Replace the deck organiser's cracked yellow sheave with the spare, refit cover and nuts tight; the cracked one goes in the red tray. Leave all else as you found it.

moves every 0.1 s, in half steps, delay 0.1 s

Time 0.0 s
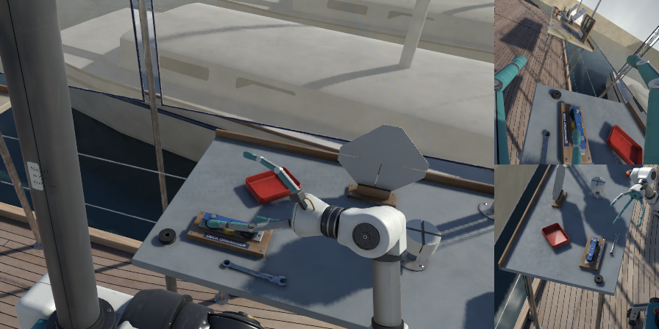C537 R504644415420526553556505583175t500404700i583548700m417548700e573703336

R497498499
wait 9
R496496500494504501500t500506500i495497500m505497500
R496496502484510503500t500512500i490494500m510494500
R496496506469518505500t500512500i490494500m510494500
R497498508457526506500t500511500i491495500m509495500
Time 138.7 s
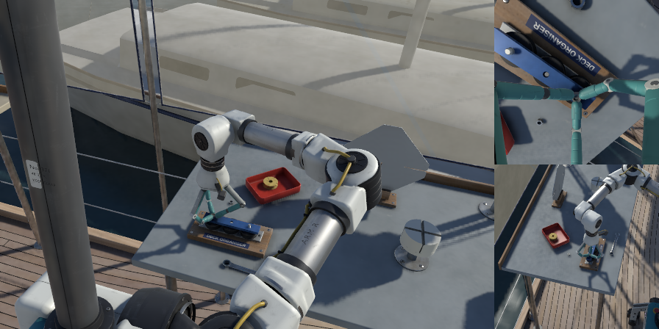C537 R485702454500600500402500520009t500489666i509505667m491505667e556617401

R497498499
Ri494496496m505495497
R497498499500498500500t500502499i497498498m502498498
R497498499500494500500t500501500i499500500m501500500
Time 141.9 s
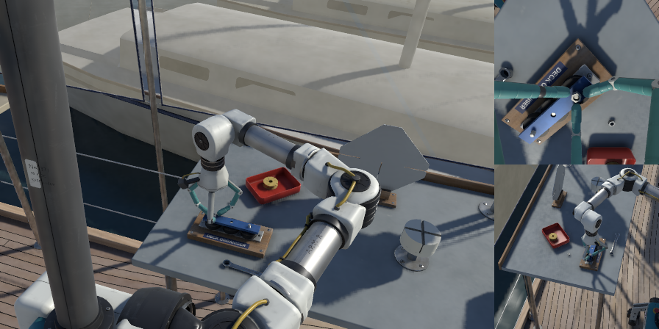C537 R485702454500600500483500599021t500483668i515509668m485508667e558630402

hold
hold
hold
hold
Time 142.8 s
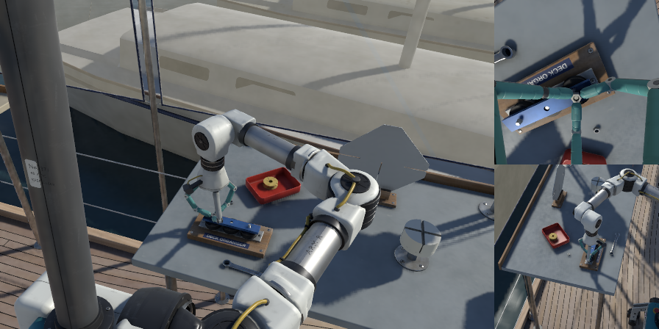C537 R485702454500600500474500596012t500488668i511506667m489506667e558630402

R497498499500542500500t500500499m504498500
R497498499500574500500t500502498i499499499m501499499
R497498499500608500500t500505497i497498497m504498497e503488497
R497498499500632500500t500507497i495497496m505497496
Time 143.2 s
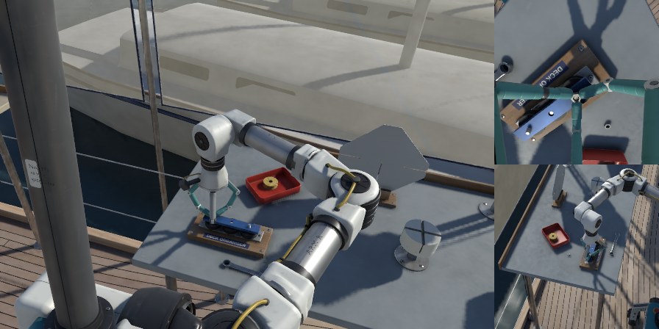C537 R485702454500600500510500600010t500488667i510505668m490506667e558630402

R497498499500642500500m505496497
R497498499499646498500
R497498499499646498500t500505498m505496497
R497496499499646498500
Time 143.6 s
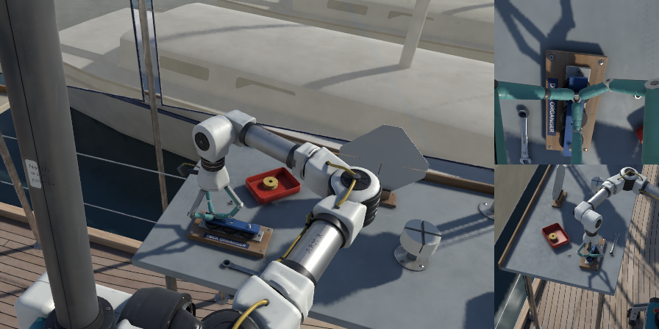C537 R485702454500600500580500560009t500490667i509505667m490506667e558628402

R497496499500646500500
R497496499500646500500e501488497
R497498499500646500500
R497498499500646500500
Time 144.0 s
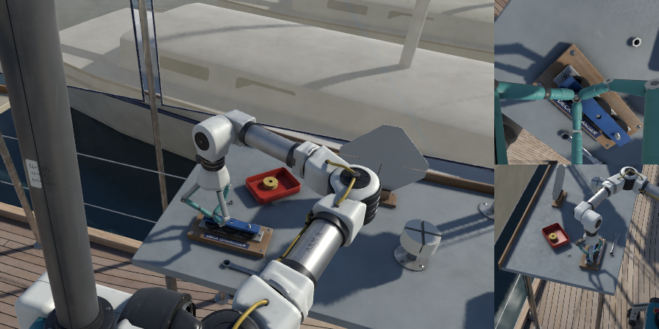C537 R485702454500600500598500481009t500490667i509505667m490506667e557626402

R497498499499646498500
R497498499499646498500
R497498497499646498500e499486498
R497498497500646500500
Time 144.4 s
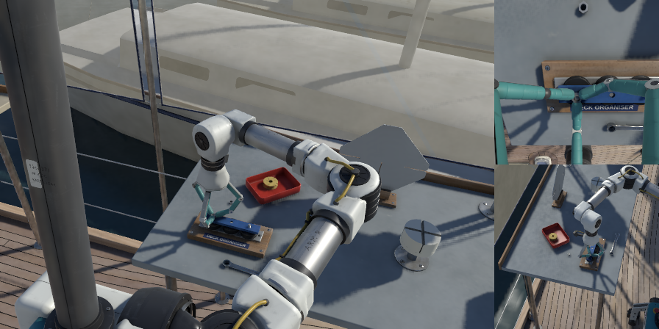C537 R485702454500600500552500414009t500490667i510505667m490506667e557624402

R497498497500646500500
R497498499500644500500
R497498499499644498500
R497498499499646498500e496484500
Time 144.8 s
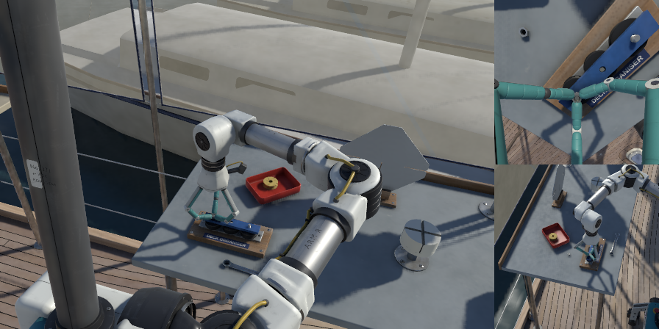C537 R486702454499600500471500404009t500490667i510505667m490506667e557622401

R497498499499646498500
R497498499499646498500
R496496500500646500500
R496498500500646500500t500504498i493498497
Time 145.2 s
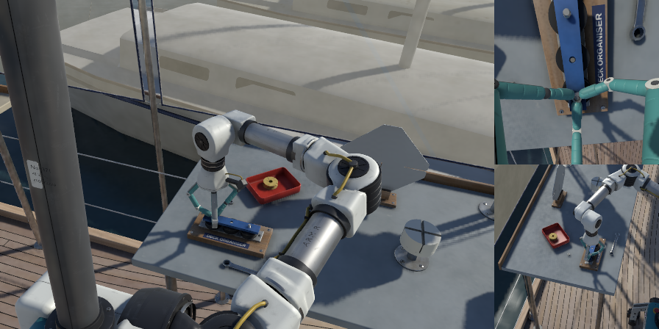C537 R486702454500600500410500457009t500490667i510505667m491506667e556619401

R496498500500638500500e497482497
R497498499500600500500
hold
hold
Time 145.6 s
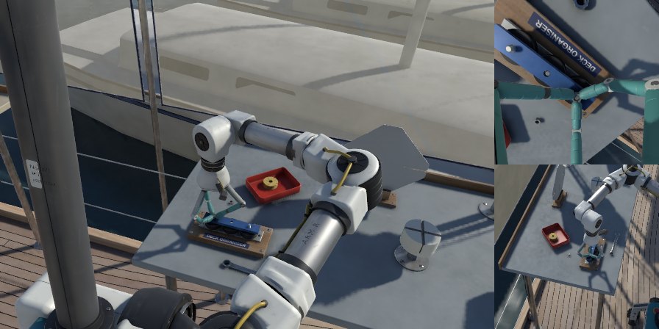C537 R485702454500600500402499519009t500489668i509506667m490505667e556616401

hold
hold
R497498499499496498500t500503498i496498497m504497497
R497498499499490498500t500501499i499499499m501499499
R496498500499474498500t500499500i501500500m499500500
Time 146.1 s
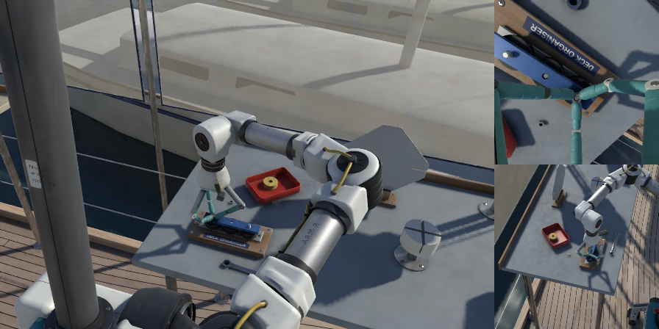C537 R485702454500600500402500520009t500489668i509506667m490505667e556616401

R497498499500454500500t500499500i501501500m499501500
R497498499500418500500t500498500i502501500m498501500
R497498499500388500500t500498500i502502500m498502500
R497498499500366500500t500495500i504502500m496503500
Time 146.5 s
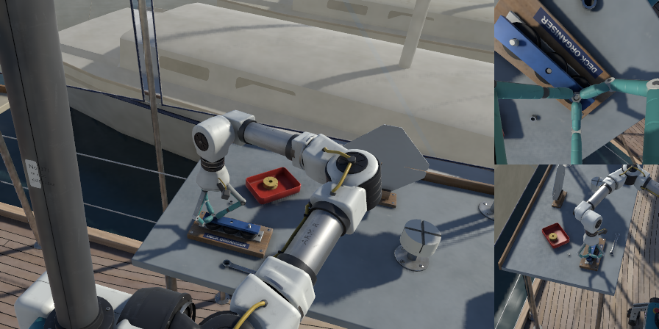C537 R485702454500600500401500489013t500487668i511507667m489506667e556618401

R497498499500358500500m497502500
R499498498500354500500e506514499
R499498498502354499500
R497496499502354499500
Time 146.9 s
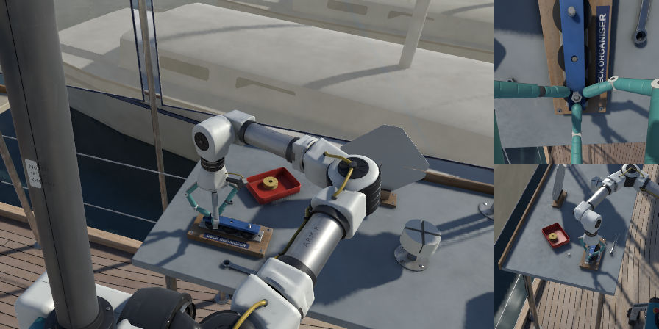C537 R485702454500600500439499420022t500482668i515509667m486509667e557621401

R497496499502354499500
R497498499500354500500
R497498499500354500500
R497498499500354500500
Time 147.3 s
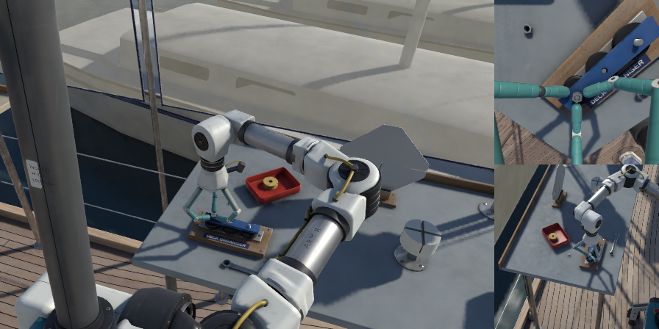C537 R485702454500600500519500402022t500482668i515509667m485509667e557624402

R497498499500354500500e503514501
R498498496500354500500
R499498498500354500500
R497498497500356500500
